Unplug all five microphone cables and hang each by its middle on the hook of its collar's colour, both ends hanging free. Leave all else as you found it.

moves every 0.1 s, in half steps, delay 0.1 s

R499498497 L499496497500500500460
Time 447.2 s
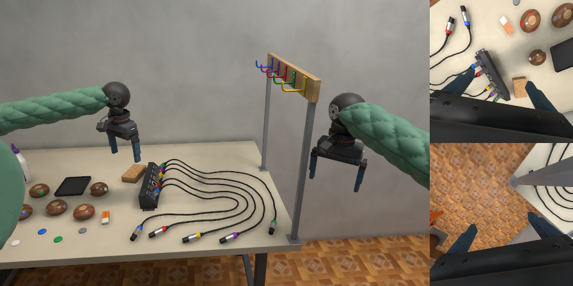C525 R582613419500600500418500558110e605572295 L421615469500600500418500557110e301578432

L513504494501512498460
L536514491503532495460
L549522487504546493460
L554524487504550493460
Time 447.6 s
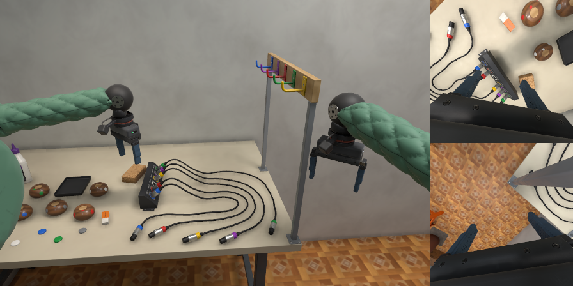C525 R582613419500600500418500558110e605572295 L424617469502600501425501566084e303578433

L556526487504552493462
L555526486504552493500e537500524
L556530484505554491500e540498523
L555532486505552491500
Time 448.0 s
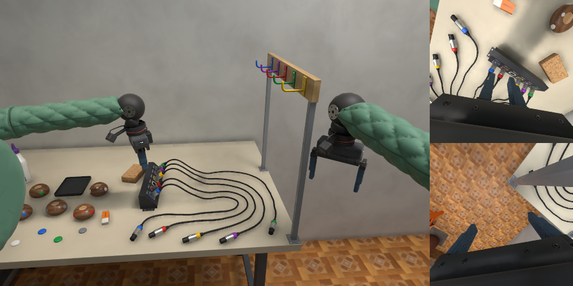C525 R582613419500600500418500558110e605572295 L436624466507600502457502590028e309578438

L549536487504546493500
L539534488503536495500
L524520491503524495500
L510506494
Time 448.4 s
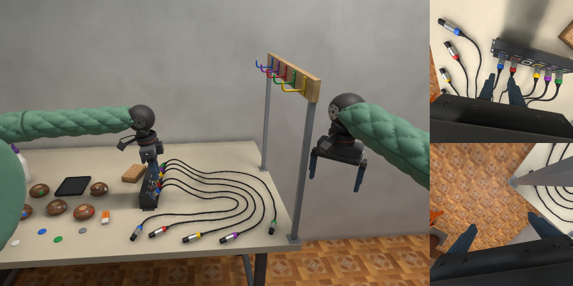C525 R582613419500600500418500558110e605572295 L447633464513599501493500600028e315580441

hold
hold
hold
hold
hold
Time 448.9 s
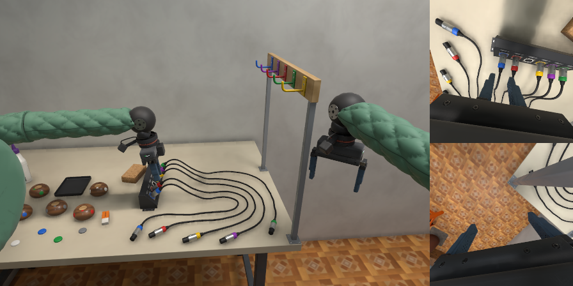C525 R582613419500600500418500558110e605572295 L448633463514599501495500600028e316580442

L500492496
hold
hold
hold
L493518496
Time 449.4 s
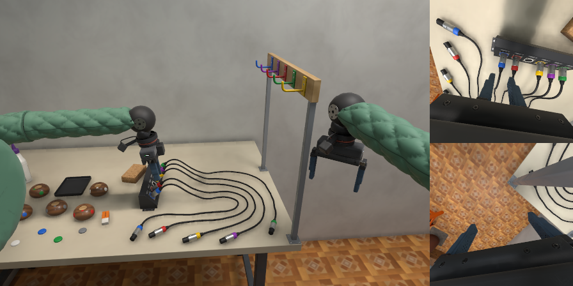C525 R582613419500600500418500558110e605572295 L448632463514599501494500600028e316580442

L486538496
L483548497e496516500
L486546496e502512501
L493542496e507510504
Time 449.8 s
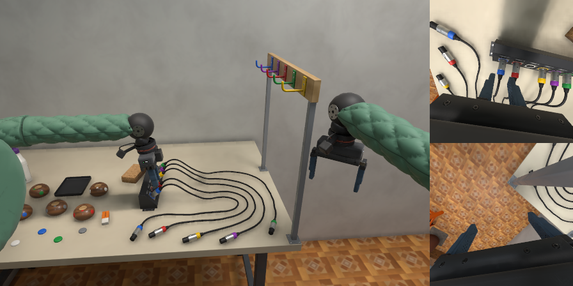C525 R582613419500600500418500558110e605572295 L446640463514599501495500600028e313583441

L499536497e514516508
L504530498e517512510
L504528498
L503514499
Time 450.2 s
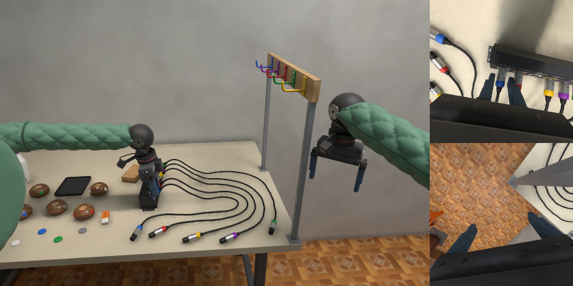C525 R582613419500600500418500558110e605572295 L445649463514599501495500600028e313585441

L501502498500500500500
hold
L499496497500500500472
hold
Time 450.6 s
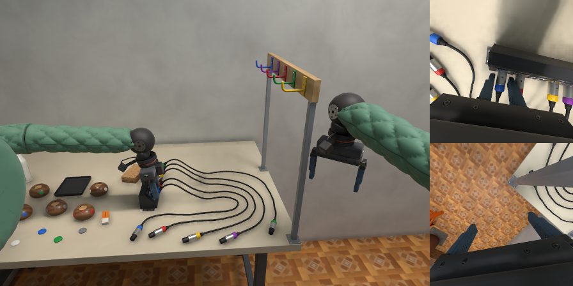C525 R582613419500600500418500558110e605572295 L445651463514599501495500600028e313586441

hold
hold
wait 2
L514486499
L526474499
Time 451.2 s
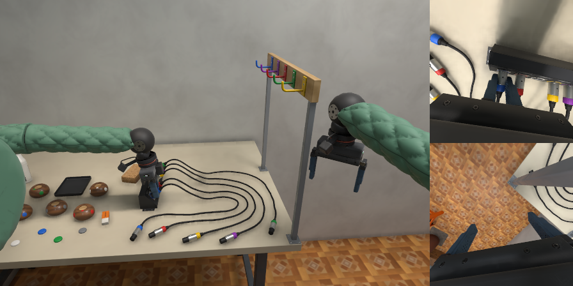C525 R582613419500600500418500558110e605572295 L445651463514599501494500600017e313586441

L535466500
L534466494501500503500
L520472474500496512500
R499496497 L503480451497492521500
